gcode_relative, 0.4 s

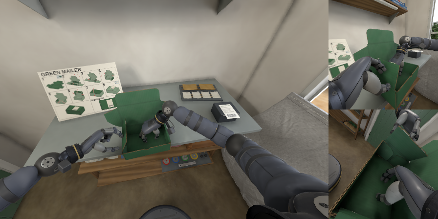R 486 4 858, 0 0 -100, -5 100 0, 40, tips 15 19 125, 24 74 126, 6 74 125, -10 40 67, -21 39 60. L 432 146 953, 9 -73 -67, -82 32 -47, 38, tips 15 -20 125, 23 -73 125, 6 -73 126, -10 -40 66, -22 -39 60. Base. Camera 128 -13 1428, 70 -11 -70, -16 -99 0

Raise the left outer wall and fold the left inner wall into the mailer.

T1 G91 G1 X0.0 Y0.0 Z0.0 A0.0 B0.0 C0.0 S41.5
T1 M100 (thumb) 1.0 0.1 -1.1
T2 G91 G1 X2.7 Y-14.8 Z-3.7 A15.5 B-3.1 C-16.0 S38.5
T2 M100 (index) 0.0 -1.0 0.3
